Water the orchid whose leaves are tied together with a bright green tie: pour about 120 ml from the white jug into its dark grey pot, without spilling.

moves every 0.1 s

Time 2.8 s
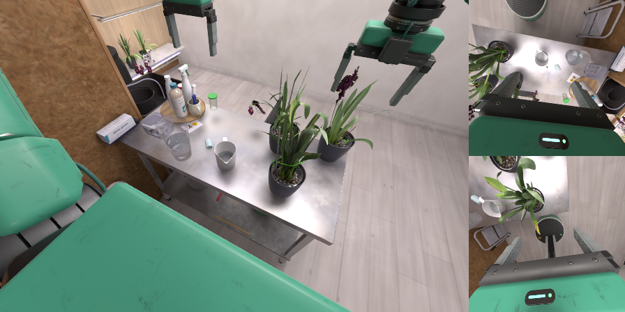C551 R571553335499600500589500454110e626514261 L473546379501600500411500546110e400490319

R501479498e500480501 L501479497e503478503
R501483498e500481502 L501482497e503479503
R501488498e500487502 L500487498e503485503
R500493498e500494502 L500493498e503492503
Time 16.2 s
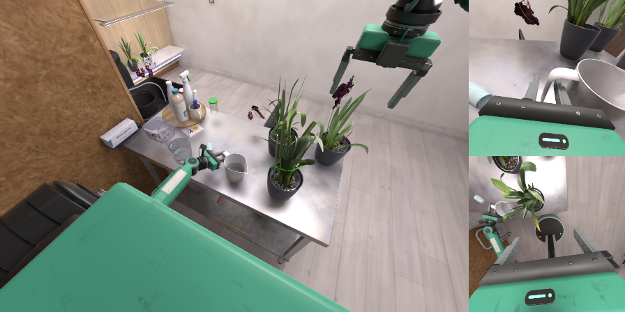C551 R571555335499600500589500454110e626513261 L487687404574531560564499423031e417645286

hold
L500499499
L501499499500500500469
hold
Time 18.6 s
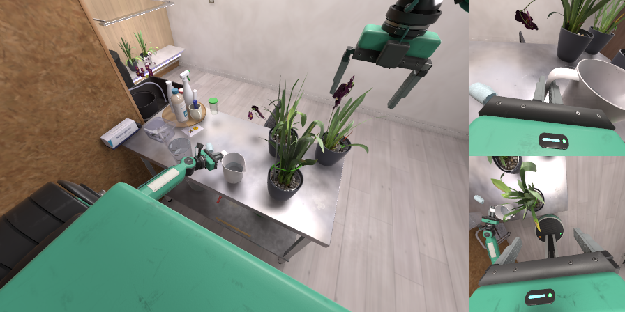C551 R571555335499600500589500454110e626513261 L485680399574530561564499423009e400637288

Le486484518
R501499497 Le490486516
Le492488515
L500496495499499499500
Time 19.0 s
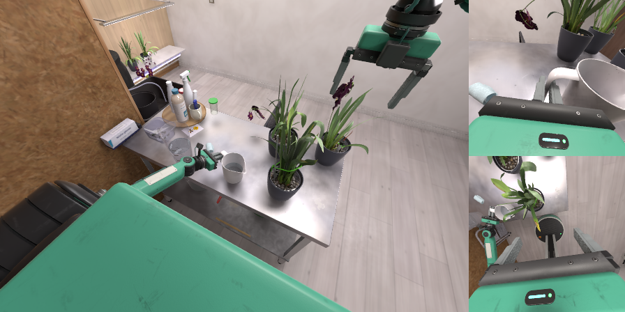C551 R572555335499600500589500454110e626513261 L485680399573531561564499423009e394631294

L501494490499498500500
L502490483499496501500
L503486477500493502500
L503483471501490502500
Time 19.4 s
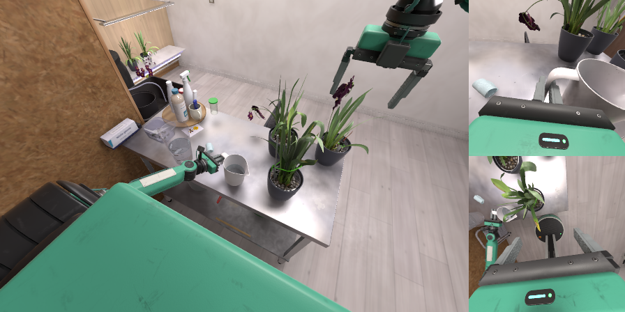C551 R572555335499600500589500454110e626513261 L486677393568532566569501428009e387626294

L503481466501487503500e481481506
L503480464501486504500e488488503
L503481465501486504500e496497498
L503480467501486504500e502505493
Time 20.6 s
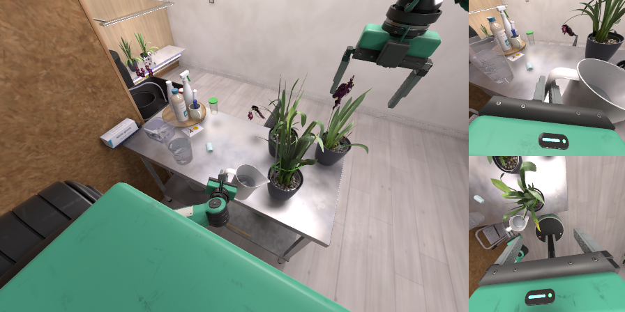C551 R572555335499600500589500454110e626513261 L488655352500533594595528490009e396638277

L504483473503485504500e537523480
L510484476502486506500e544523484
L517486482501487508500e551521490
L524487487500488509500
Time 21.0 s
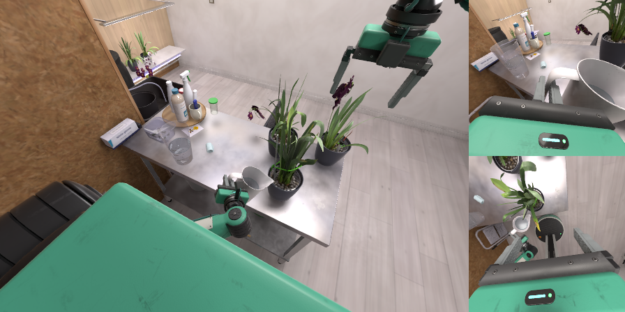C551 R572555335499600500589500454110e626513262 L492649343477530592591541510009e413647271

L528488490499489510500e562517487
L527490491499491509500e560514477
L523491491499492508500e553509476
L518492492499494506500e543505480
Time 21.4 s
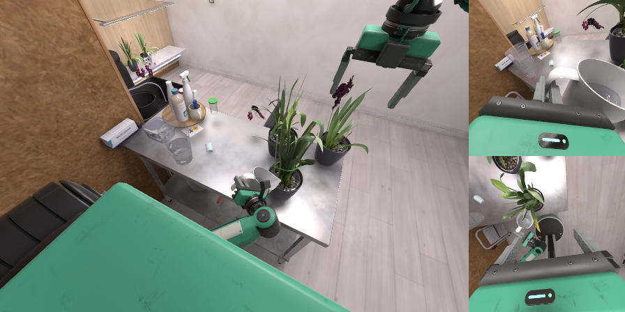C551 R571555335499600500589501454110e625513261 L503646339459528587581555521009e437653263

L513493494499496504500e531502486
L507496496500498502500e519500492
Le509500497
L500499500501500499500
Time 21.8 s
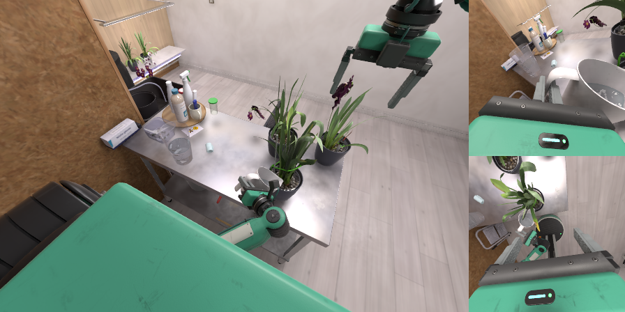C551 R572555335499600500589501454110e626513261 L506645339456527586578558523009e446654258

L499498499501500499500
L500498499
L500498498501500499500
hold
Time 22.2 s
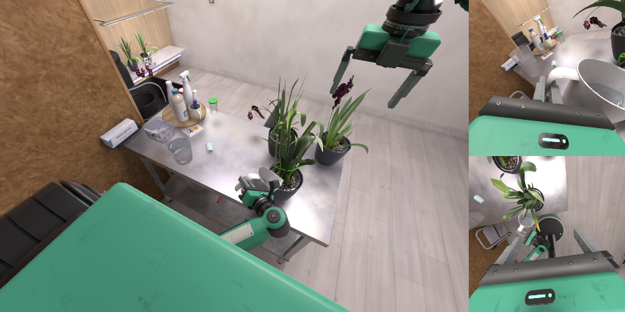C551 R571555335499600500589501454110e626513261 L506645338455526586578558523009e446654258

L499499499
hold
hold
L499498499501500499500
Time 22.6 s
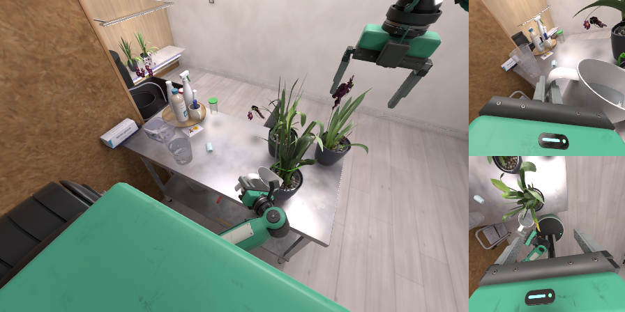C551 R572555335499600500589501454110e626513261 L506645339455526586578558523009e446654258

hold
hold
hold
hold
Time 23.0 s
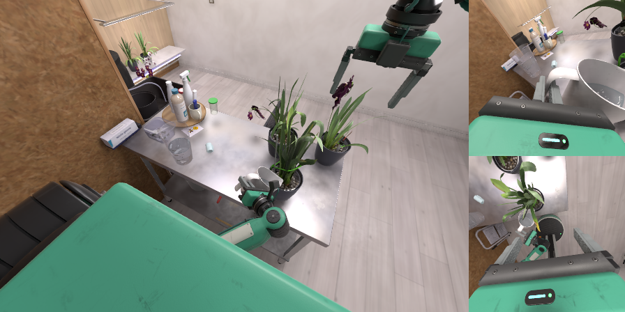C551 R571555335499600500589501454110e626513261 L506645339455526586578557523009e446654258

hold
hold
hold
hold
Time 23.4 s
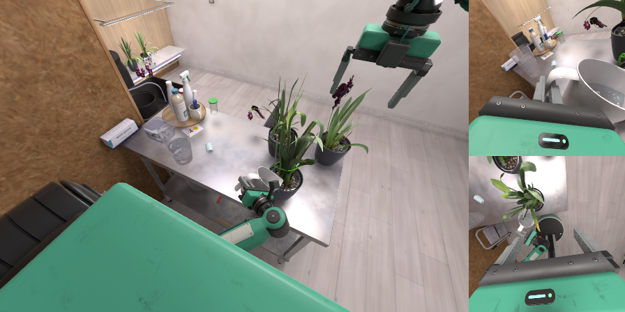C551 R571555335499600500589501454110e626513261 L506645339455526586578557523009e446654258

L501494499500500502500e506500498
L502491499499500505500e511499494
L503488499498500508500e516499490
L504486499497501509500e519499487
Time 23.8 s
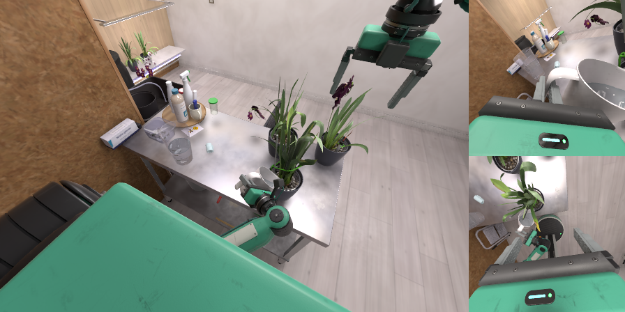C551 R571555335499600500589501454110e626513261 L507642339453524585572566521009e450653256

L505486499497501508500e519499488
L504488499498500507500e516498493
L502491499499500505500e511498498
L502494500500500502500
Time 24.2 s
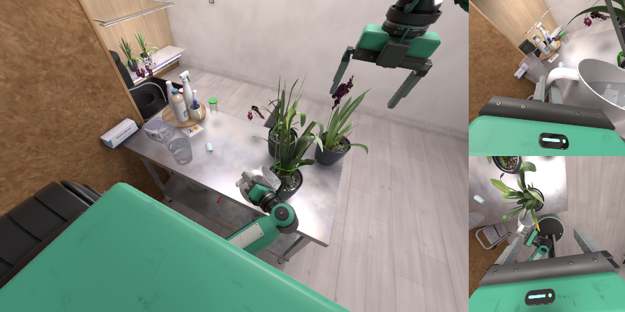C551 R571555335499600500589501454110e625513261 L509638339451522584565574519009e456653252

L501495500500500501500
hold
L500497499500500500500
hold
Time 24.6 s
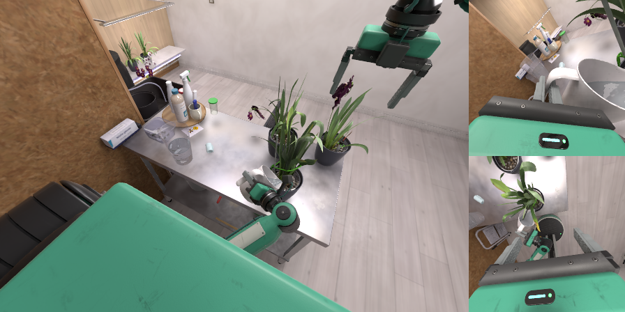C551 R571555335499600500589501454110e626513261 L509637339450522584564575518009e457653252

L500497499500500500500
L500497499500500501500
L500497499
hold
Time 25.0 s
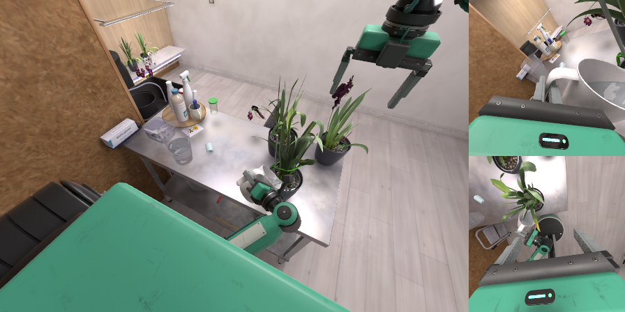C551 R571555335499600500589501454110e626513261 L510636339450521584563576518009e458653252

L499497499
L500497499500500500500
L500497499500500501500
hold
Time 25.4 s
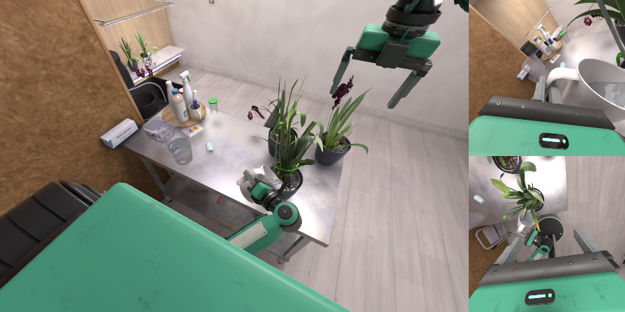C551 R571555335499600500589501454110e626513261 L510636339450521584561577518009e458653253

L500498499
L500497499500500500500
hold
L499497500500500500500
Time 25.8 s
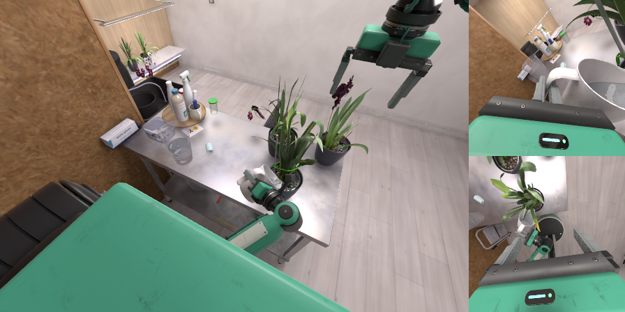C551 R571555335499600500589501454110e626513261 L510635339450521584561577517009e459653253

hold
L500497499500500500500
L500497499500500501500
hold
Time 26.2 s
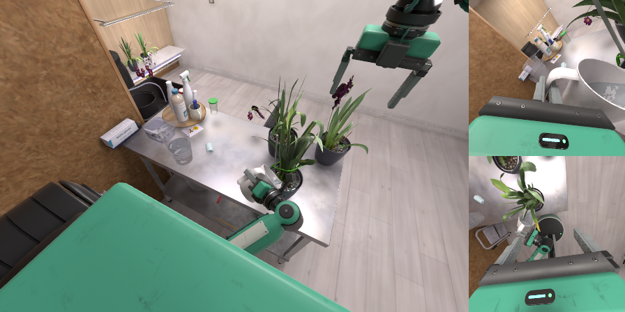C551 R571555335499600500589501454110e626513261 L510635340449521584560579517009e459653253

L500498499
L500497499
L500497499500501500500
L500497499500501501500
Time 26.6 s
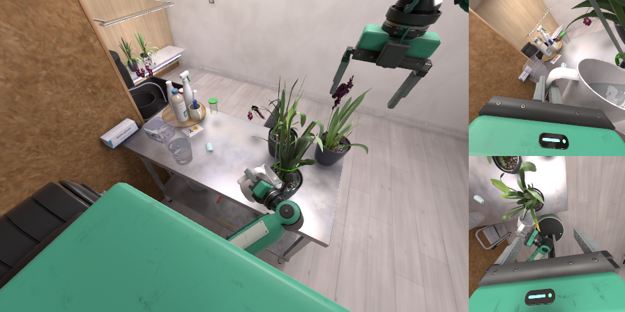C551 R571555335499600500589501454110e626513261 L511634340450521584559579516009e460653253

hold
hold
L500497500500499500500
hold
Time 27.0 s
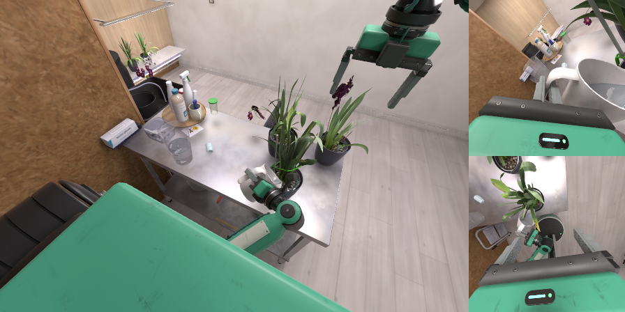C551 R571555335499600500589501454110e626513261 L511634340449520584558580516009e460653253

L500497499500500501500
hold
L499497499
hold
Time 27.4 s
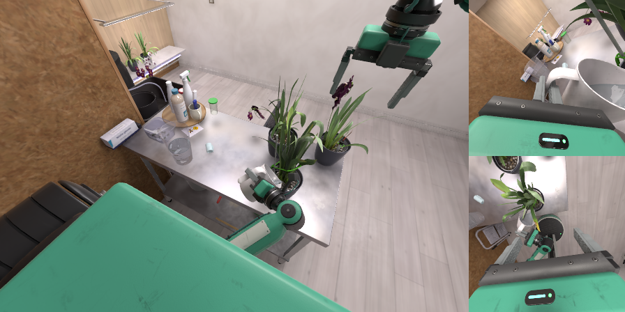C551 R571555335499600500589501454110e626513261 L511633340449520584557580516009e461652254

L497501499501500498500
L495506498502500495500
L491510496503500491500
L488513495503500489500
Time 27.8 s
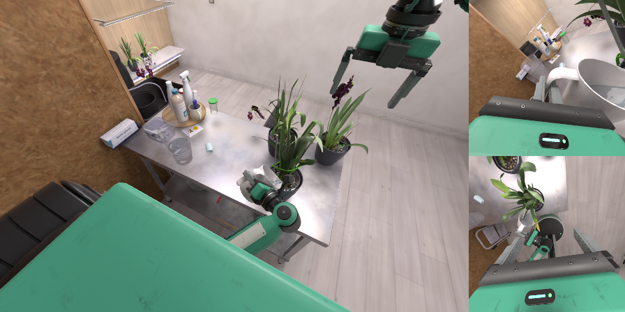C551 R571555335499600500589501454110e625513261 L509637339451522584565574518009e458653252

L488513495503500489500
L491511496503500490500
L495507498502500494500
hold
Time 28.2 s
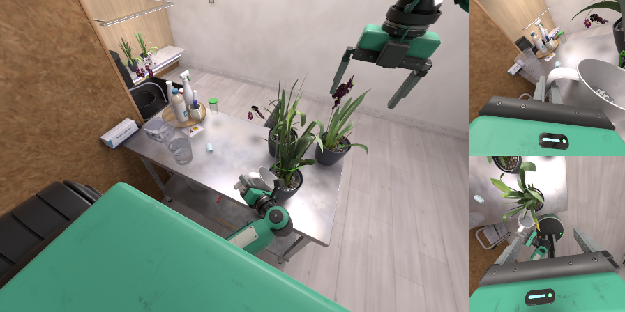C551 R572555335499600500589501454110e626513262 L506642338454524585572566521009e453653249

hold
hold
hold
hold
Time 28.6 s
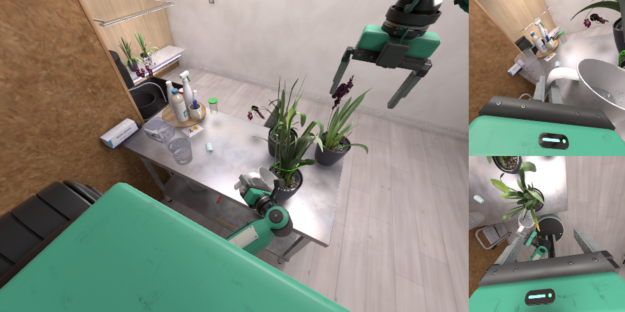C551 R571555335499600500589501454110e626513261 L506641338454524585572566521009e452653249

L498498499
L497499500501500499500e498501505
hold
hold
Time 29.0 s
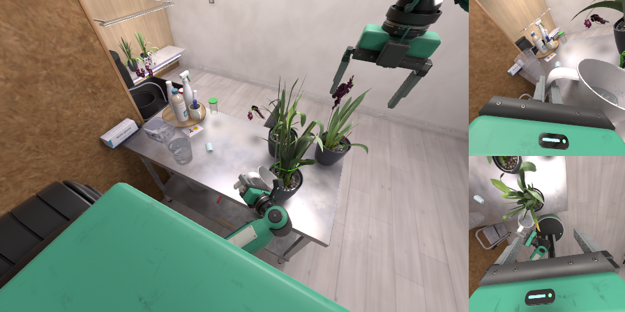C551 R572555335499600500589501454110e626513261 L506641338454524585572566521009e451653250

hold
hold
hold
hold
